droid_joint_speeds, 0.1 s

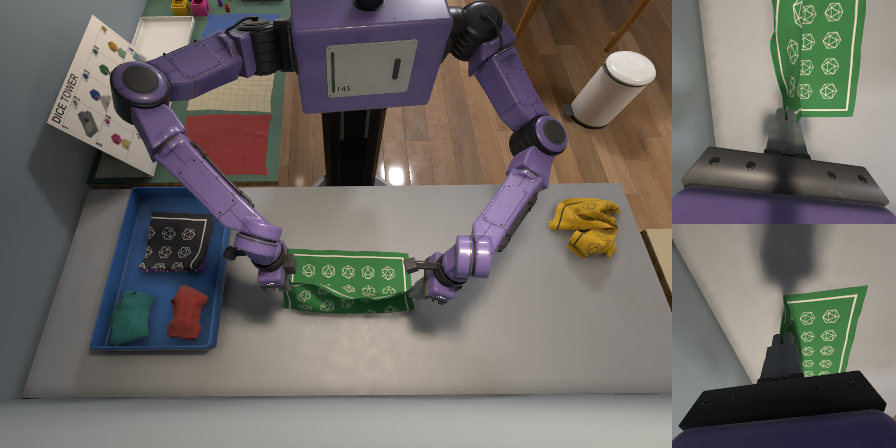R joints 116 48 49 100 -62 -65 -24, 554 -239 941, 19 9 -98, -98 7 -18, 2. L joints 70 27 108 76 54 92 -91, 597 68 926, 7 -34 -94, -95 28 -17, 2. Torso joints 779. Base. Camera 784 -128 1757, -42 3 -91, 9 100 -1

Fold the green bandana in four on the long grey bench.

[0.09, 0.25, -0.26, 0.59, -0.90, 0.37, 0.43, 0.96, -0.29, 0.37, 0.04, 0.65, -0.08, -0.42, 0.06, 0.98, 0.000, 0.000, 0.000, 0.00]
